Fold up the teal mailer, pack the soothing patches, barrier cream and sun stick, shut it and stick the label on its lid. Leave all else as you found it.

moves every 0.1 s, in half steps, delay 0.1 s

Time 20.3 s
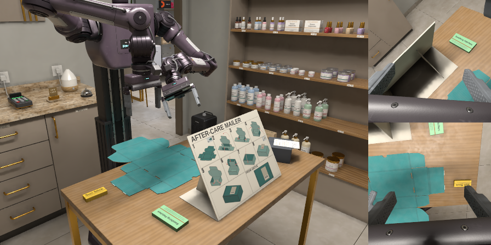C521 R466580483500600500428500431110e395489479 L500591507524565428410543509110e529563624

L535634582553554490500e548430495
L562622611559544497500e543428499
L581600631560530501500e535432502
L589572640558518503500e530436504
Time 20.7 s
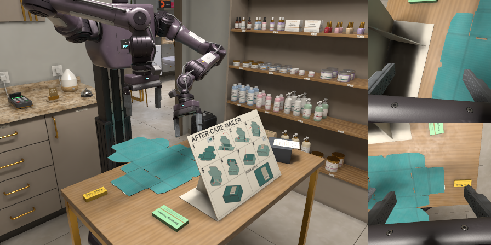C521 R466580483500600500428500431110e395490479 L506620523505587451429537559110e539548624

L587546640555508506500e523440503
L576524628549502507500e517450502
L562508609541498507500e511464504
L546498584530494507500e508472500
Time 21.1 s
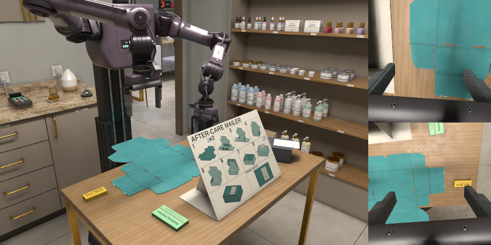C521 R466580483500600500428500431110e395490479 L526632552499599489434508574110e545535626

L529496557519494504500e505480497
L512496528511498502500
hold
hold
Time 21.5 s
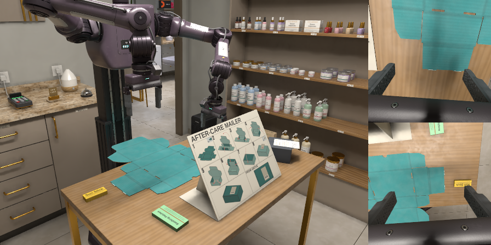C521 R466580483500600500428500431110e395490479 L533631565495600505431493572110e546531627

hold
hold
hold
L498500500
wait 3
R498508502e506510501 L496508501e499510494
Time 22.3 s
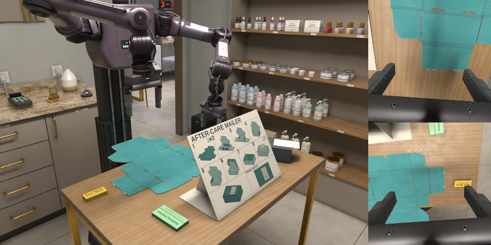C521 R466580483500600500428500431110e395490479 L533632564495600505431493572110e546531627

R498524502e506526501 L496524501e499528494
R498540500e506540501 L498538502e499542494
R498546500e506546499 L500544500e499546494
R498542500e506544499 L500542500e499542494
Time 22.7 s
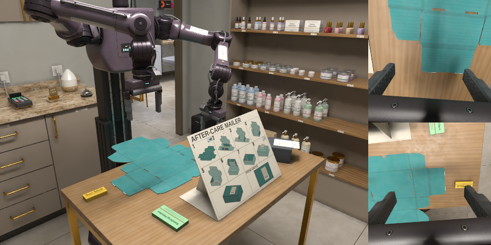C521 R466585483500600500428500431110e395495479 L533637564495600505431493572110e546536627

R498532502e504536501 L498534500e501538496
R497516503e504522501 L497516503e501524496
hold
hold
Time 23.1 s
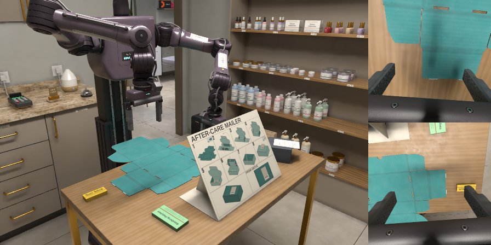C521 R466593483500600500428500431110e395502479 L533644564495600505431493572110e546544627

hold
hold
R505530532501478494491 L492504481500500500496
R512558563499456488482 L483508463500500500491
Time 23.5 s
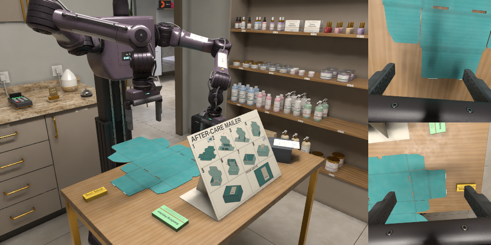C521 R467593484501600500429501429110e395503479 L533644564495600505431493572110e546544625

R515568575500450484500 L478508456
R515566575500450484474 L478506456500500500487
R513568575500450484500e521528495 L480506455
R513566577500450484486 L480508455500498498496
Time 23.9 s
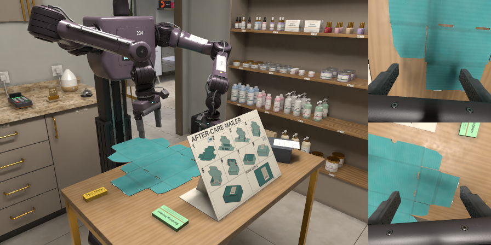C521 R470606498510599502457506410089e397509478 L529646555495600505431493572097e544546617

R515566577500450484500 L480508457
R515566575500450484491 L480508457500500500495
R513566575500450484500 L478508456
R511566577500450484491e542540505 L478508456498500500496
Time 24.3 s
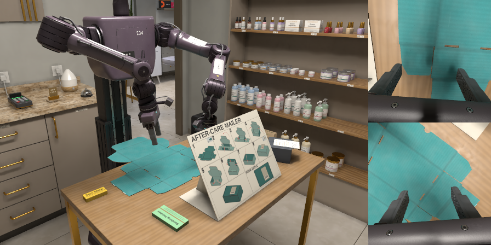C521 R474621514520598508495509401066e403516477 L525648545495600506431493572088e541549607

R513566577500450484500e547544508 L478506458
R513566575498450484492e532566507 L481506459500500500495
R513566575498450484500e533568511 L480508457
R511566575500450484492e535568519 L480508455500500498496
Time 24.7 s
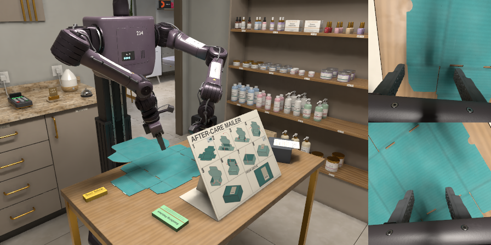C521 R477637531527595517534507406049e412528478 L520650535495600505431493572079e537551598

R510566574501452485500e532570522 L480506457
R509568566501458487500e521574522 L481508459500500500496
R507560541500472490500e513560520 L480512457
R501550514 L481516461
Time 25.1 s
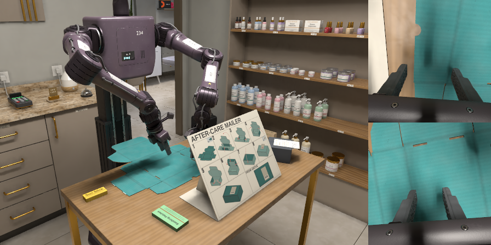C521 R480652547529592527565502424041e419543483 L516652525495600506431493572071e530552588

R498538502 L486528474
R497528503500500500500e495528507 L491536488
R498524502e489530507 L495524497
R500524500e491524506
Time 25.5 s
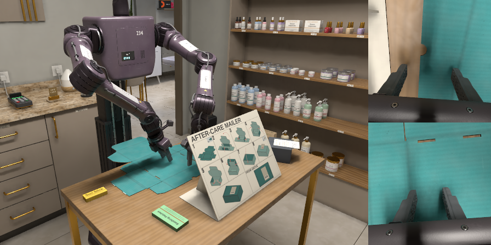C521 R480661549529591528569500428041e419551485 L513659519495600506431492572071e523556580

R500516500e497514505
hold
hold
hold
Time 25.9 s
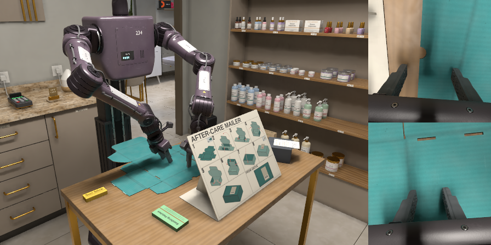C521 R480662549530591529569500428041e418553485 L512659519495600506431493572071e522556580

hold
L501498504
L503498503
hold
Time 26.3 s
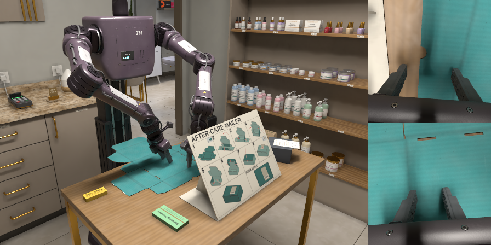C521 R480662549530591529569500428041e418553485 L512659519495600506431493572071e522556580

hold
hold
L497510507
L492522512498500500500
L492522512
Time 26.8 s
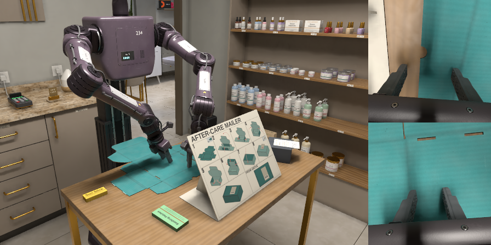C521 R480662549530591529569500428041e418553485 L512660519495600506431493572071e522556580

L494516510
L494508508
L490506512
L486506518500500502497
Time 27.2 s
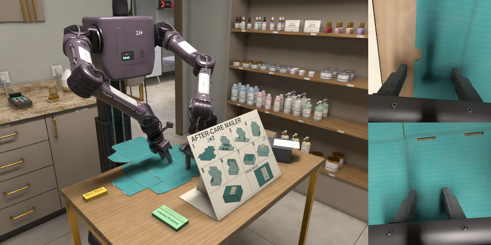C521 R480662549530591528569500428041e418553485 L511663521496600504431495572072e523558582

R503516497 L482506520
L486504518
L491502514
L494498510
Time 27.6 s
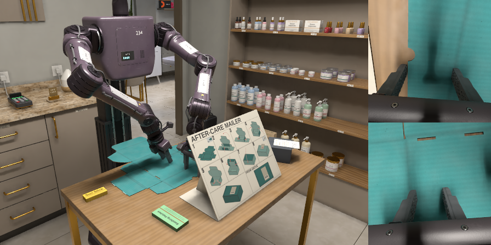C521 R480662549530591529569500428041e418553485 L509664522497600503431496572072e524559584

L496492509
L494488510
L492486512
L492484512
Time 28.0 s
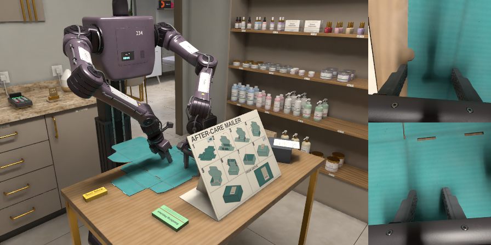C521 R480662549530591529569500428041e418553485 L509662522496600503430495572070e525558584

L492482512
L490480512
L491482514
L492490512
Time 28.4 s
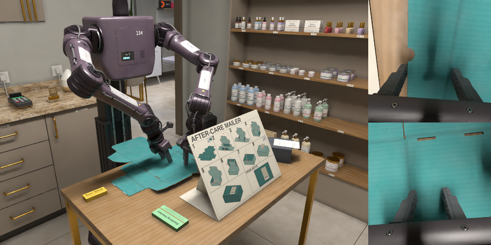C521 R480662549530591529569500428041e418553485 L509658523496600503430495572071e527557586

hold
hold
L504504499
L514512491
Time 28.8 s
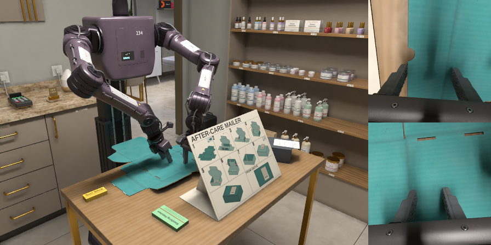C521 R480662549530591529569500428041e418553485 L508657523496600503431495572071e527556586

L514524489
L507532494
L499522504
L492508512e502498498
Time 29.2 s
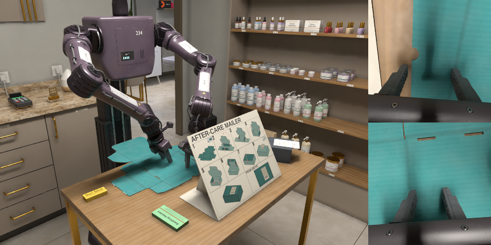C521 R480662549530591529569500428041e418553486 L510662521495600504431493572069e523558583

L492502512e504496501
L494496510500500500500
L492490510
L492482510
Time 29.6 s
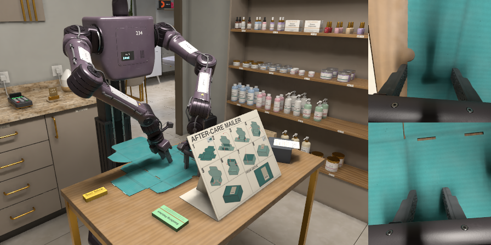C521 R480662549530591529569500428041e418553485 L509663522496600504430494572070e524558583

L490474512500500508500
L489468515500500516500
L486466518500500520500
L484466520500500520500
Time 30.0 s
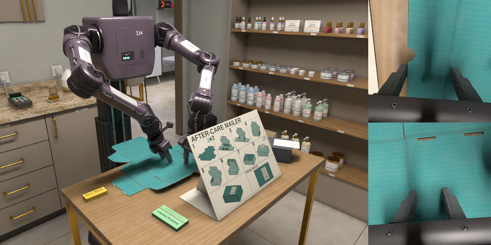C521 R480662549530591529569500428041e418553485 L509658523491600503431492572071e528556586

L479466523501498522500
L476470528501498524500
L473476537499498525500
L471484543497496523484
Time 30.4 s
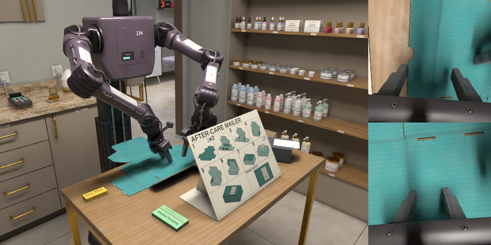C521 R480662549530591529569500428041e418553485 L506650526476597501432482571071e533554593

L475492545496496519500
L481498541494496518500
L480502539492496518500
L477508542491496516500
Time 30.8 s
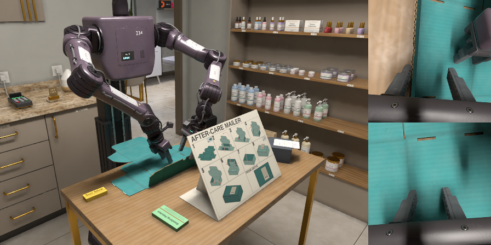C521 R480662549530591529569500428041e418553485 L500647534461592495433476570055e538557608

L474514541490496512500
L474520541492496510500
L477524534497498507500
L481524527
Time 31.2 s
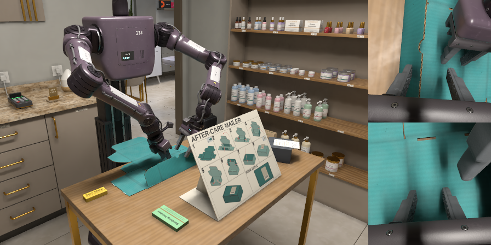C521 R480662549530591529569500428041e418553485 L496649541455588487433476570055e539560617

L486524520
L488522519502500502500
L489520517
hold
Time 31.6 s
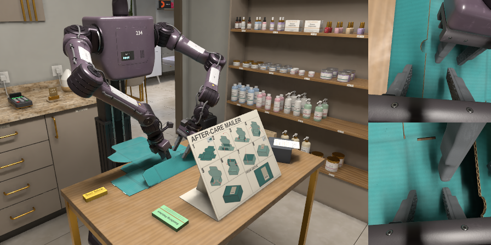C521 R480662549530591529569500428041e418553485 L493652544454588485433477570055e539561620

hold
hold
hold
hold
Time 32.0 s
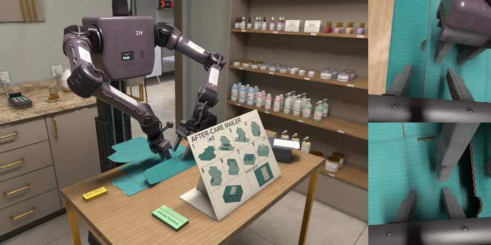C521 R480662549530591529569500428041e418553485 L493653544454588485433477570055e539562621

hold
hold
L519480494504502501500
L544450478502506502504e514464472
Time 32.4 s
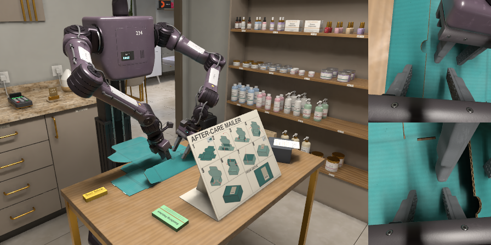C521 R480662549530591529569500428041e418553485 L493653544454588485433477570055e539562621

L556442477492514502500e517460486
L552452492480522504507
L541470519474524504500
R503514497 L531484544472522502500
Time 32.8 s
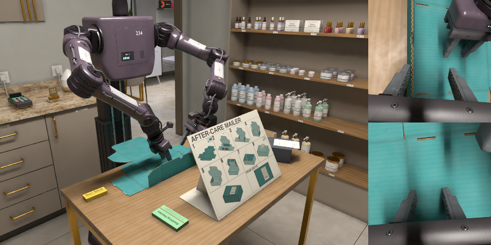C521 R480662549530591529569500428041e418553485 L503643540451586485441481578062e542555620

R507502494 L524494560470520505500
R512488489 L521498567470520505504
R522484479 L518500570470522503500
R526488471 L514498573468522503500
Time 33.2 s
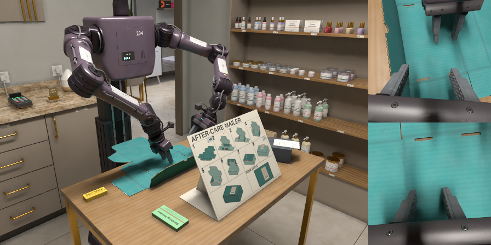C521 R482661547529591528569500428041e418553485 L510641552446580475455498589066e543551637

R526496470 L514498573470520503500
R523502474 L512500573470520503504
R513508485 L510500570470520503500
R503514493 L503502569470518503504
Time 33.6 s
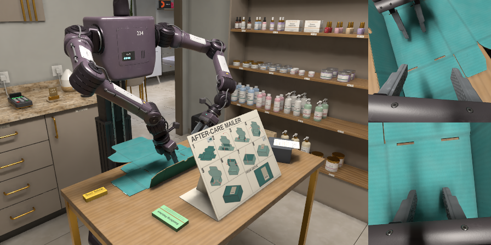C521 R488660541529591528569500428041e419551485 L513640568439572466470519593070e541547653

R498518498e510506508 L483502563469516499500
R496518501 L462502558466514495504
R496518501 L449502555466512493500
L444504554466512493504
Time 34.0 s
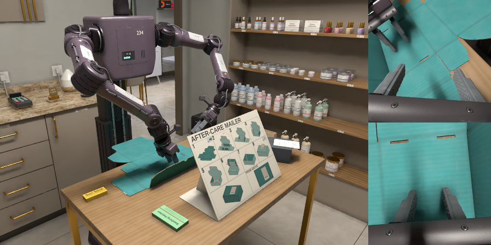C521 R489662540530591528569500428041e420551486 L511641582435562457482542589078e537542664

L444502552466512493500
L444502554466510495504
L444502554466510495500
L442504554466510493504
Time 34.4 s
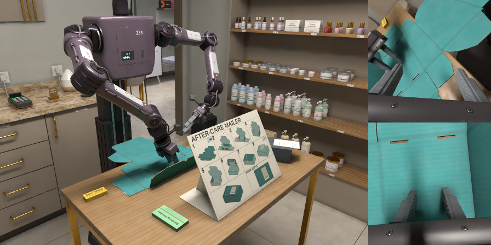C521 R489662540530591528569500428041e420552486 L499641595433553448492564576086e533538672

L442512550466510493500
L444524541470510493500
L453554517481508496500
L461580492492504500500e511576457
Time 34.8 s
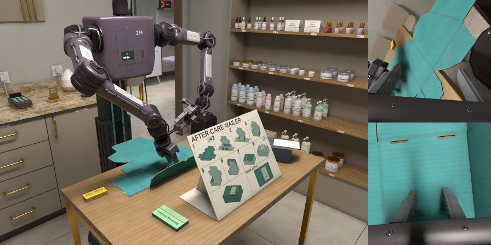C521 R489662540530591528569500428041e420552486 L486644606431542441501582557090e531539675

L463574471
L460550460
L453530457
L453516455
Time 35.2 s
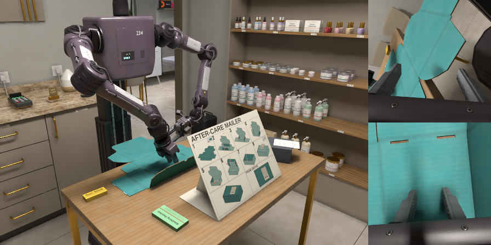C521 R489662540530591528569500428041e420552486 L476660600430539441502584554090e531557665

L458512458
L465504465502498500495
L486470474510492508500
L505434485518488516491
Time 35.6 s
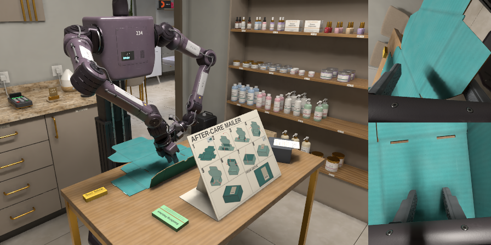C521 R489662540530591528569500428041e420552486 L468662592430540441501584555090e530561662

L514418489523486519500
L514420489525484519495
L516432488525484519500
L517446484525484519494
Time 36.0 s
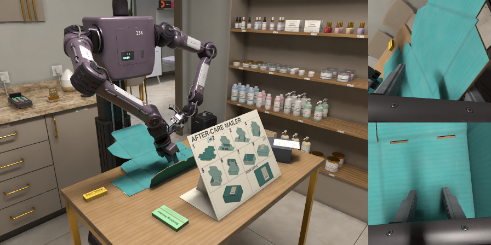C521 R489662540530591528569500428041e420552486 L471644589432541440482571568077e532548670

L516456482525484519500
L514462482522486518500
L508476488515492511500
hold
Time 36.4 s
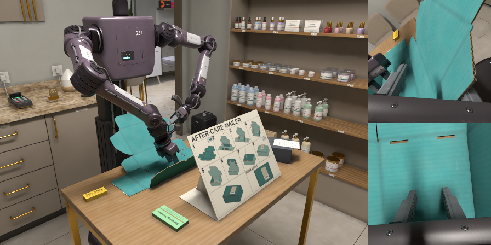C521 R489662540530591528569500428041e420552486 L474636586433543440468556576071e532543672

hold
L500500498
L502498498500498502494
L508484490510492508500
L516470482522486514486
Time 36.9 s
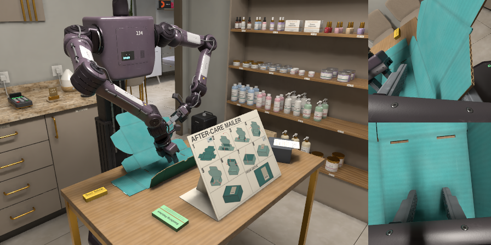C521 R489662540530591528569500428041e420552486 L475635585433543440464552577071e532542673

L517464476526484515500
L516464470528484514491
L515466466527482512500
L516468464527482512489
